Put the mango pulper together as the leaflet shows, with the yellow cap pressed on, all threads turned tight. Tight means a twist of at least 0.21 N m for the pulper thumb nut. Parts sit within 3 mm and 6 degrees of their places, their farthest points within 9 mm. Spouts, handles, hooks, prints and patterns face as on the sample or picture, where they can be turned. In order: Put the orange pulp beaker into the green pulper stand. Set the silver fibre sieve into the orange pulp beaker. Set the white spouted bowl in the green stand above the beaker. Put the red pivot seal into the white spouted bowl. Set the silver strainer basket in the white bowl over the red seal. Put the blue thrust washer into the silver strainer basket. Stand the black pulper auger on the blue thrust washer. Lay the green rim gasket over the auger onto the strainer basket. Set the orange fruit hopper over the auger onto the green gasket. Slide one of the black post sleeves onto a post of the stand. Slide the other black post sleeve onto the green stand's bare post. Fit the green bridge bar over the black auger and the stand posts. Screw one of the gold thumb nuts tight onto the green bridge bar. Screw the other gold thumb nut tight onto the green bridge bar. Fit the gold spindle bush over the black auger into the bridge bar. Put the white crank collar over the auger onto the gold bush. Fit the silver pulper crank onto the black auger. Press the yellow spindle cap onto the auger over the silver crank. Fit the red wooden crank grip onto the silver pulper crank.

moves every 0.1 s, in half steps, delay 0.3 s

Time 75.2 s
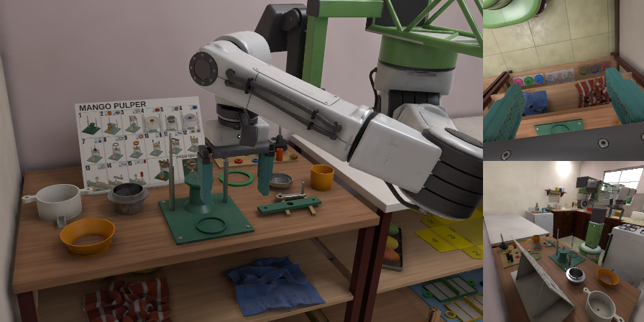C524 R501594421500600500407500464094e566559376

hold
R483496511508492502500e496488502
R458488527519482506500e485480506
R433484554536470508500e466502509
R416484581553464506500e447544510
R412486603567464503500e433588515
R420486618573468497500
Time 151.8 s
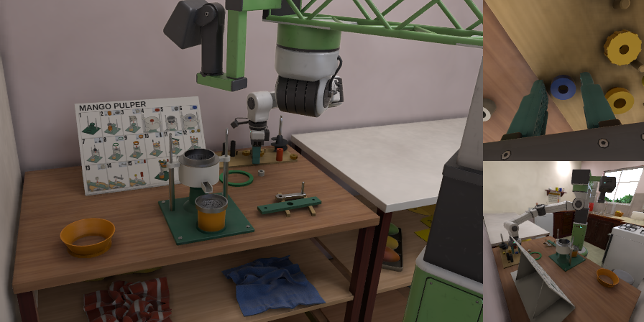C524 R521676652500600500498500600035e569590591

hold
R502476499
R500452496
R493426488
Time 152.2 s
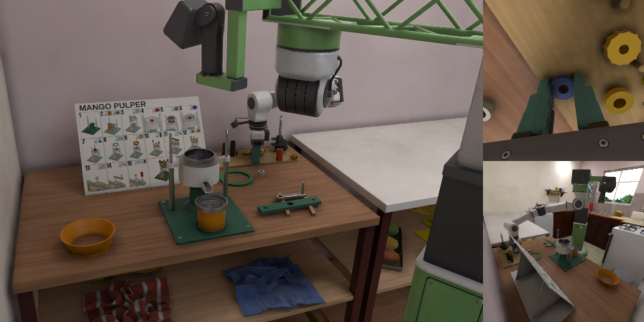C524 R521676652500600500498500600026e569590591

R485416472
R474420446e529458496
R465436426
R456450413
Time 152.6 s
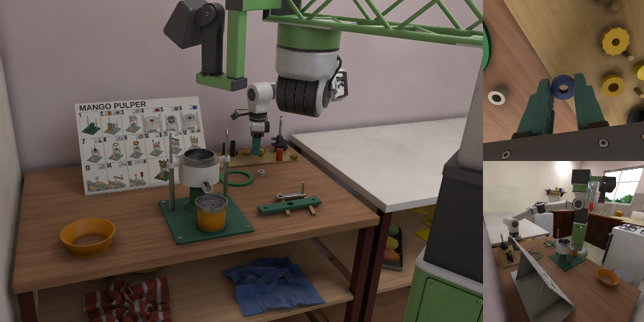C524 R520665650500600500498500600026e572584591

R454456409
R453460407
R455460408
R454460409
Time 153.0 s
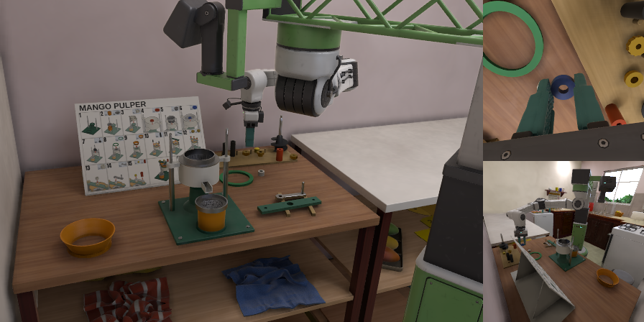C524 R512652634500600501498499600026e579576590

R453460407
R453460407
R453460407e479486511
R454460409
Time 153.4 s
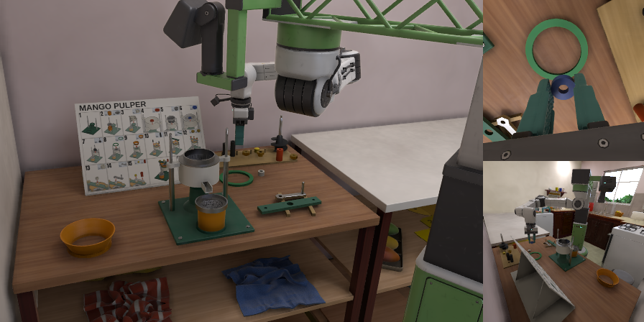C524 R502644615500600501498499600026e580570590

R455462408
R454460409
R453462407
R453466407
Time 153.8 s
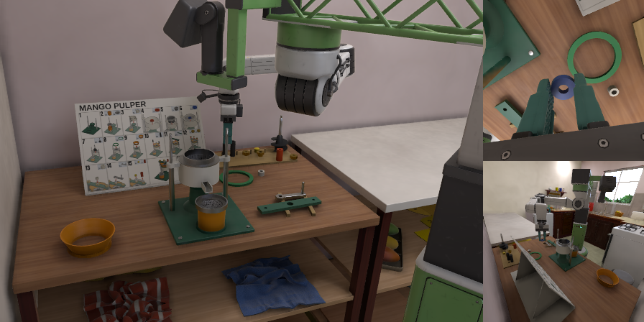C524 R493635596500600500498500600026e575566592

R454472405
R453484407
R455500411
R466530432
